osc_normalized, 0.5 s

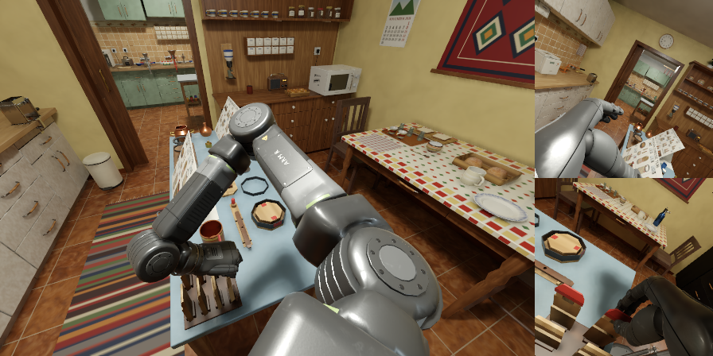R 294 -234 187, 9 -12 -99, -53 -85 5, 3, tips 15 37 124, 23 56 126, 6 55 125, -10 40 62, -21 40 55. L 498 13 527, 22 -93 -28, -96 -14 -26, 96, tips 15 12 123, 21 -106 124, 4 -106 125, -13 -107 122, -28 -104 102. Base. Head -55 37. Camera 44 -71 688, 46 -65 -60, -81 -58 0

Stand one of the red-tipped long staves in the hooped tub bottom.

[0.016, -0.188, 0.163, 0.005, 0.000, -0.445, 1.00, 0.000, 0.000, 0.000, 0.001, -0.006, 0.000, 0.000, 0.000, 0.000, 0.001, 0.003, -0.019, -0.005, 0.006, -0.020, 0.000, -0.002, 0.000, 0.000, 0.000, 0.000, -1.00, 0.000, 0.000, 0.000, 0.000, 0.000, 0.000, 0.000, 0.000, 0.000, 0.000, 0.000, 0.000, 0.000, 0.000, 0.000, 0.000, 0.000, 0.000, 0.000, 0.000]
